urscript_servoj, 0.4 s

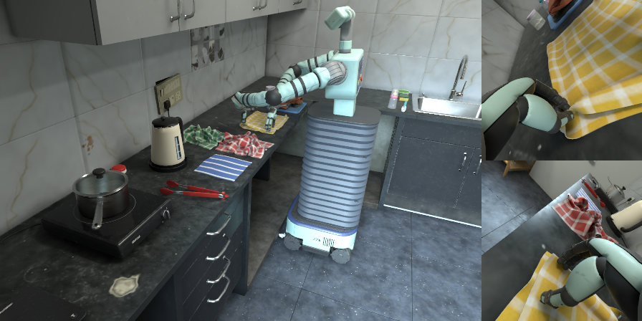R joints 75 14 -89 85 75 -43 22, 365 159 843, 0 1 -100, 12 99 1, 48, tips 12 9 105, 18 69 106, 4 70 106. L joints 59 46 -65 70 120 -59 -42, 540 167 842, 0 0 -100, -23 97 0, 0, tips 17 -38 102, 19 -48 105, 4 -47 104. Torso joints 288. Base. Camera -186 2037 1597, 33 -83 -45, -93 -38 2
servoj([1.3152, 0.2368, -1.5484, 1.4886, 1.3116, -0.7426, 0.3780]) # right
rq_move(104) # right
set_thumb([0.012, 0.009, 0.105]) # right
set_index([0.018, 0.069, 0.106]) # right
set_middle([0.004, 0.070, 0.106]) # right
servoj([1.0230, 0.8070, -1.1320, 1.2261, 2.1013, -1.0211, -0.7275]) # left
rq_move(255) # left
set_thumb([0.017, -0.038, 0.102]) # left
set_index([0.019, -0.048, 0.105]) # left
set_middle([0.004, -0.047, 0.104]) # left
set_torso([0.288])
set_base([0.000, 0.000, 0.0000])

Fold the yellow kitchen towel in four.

servoj([1.2985, 0.2288, -1.5553, 1.4700, 1.3012, -0.7300, 0.3634]) # right
rq_move(103) # right
set_thumb([0.013, 0.010, 0.105]) # right
set_index([0.018, 0.070, 0.106]) # right
servoj([1.0229, 0.8065, -1.1319, 1.2249, 2.1019, -1.0216, -0.7281]) # left
set_thumb([0.016, -0.060, 0.090]) # left
set_index([0.016, -0.029, 0.096]) # left
set_middle([0.004, -0.040, 0.101]) # left
set_base([0.000, 0.000, 0.0001])
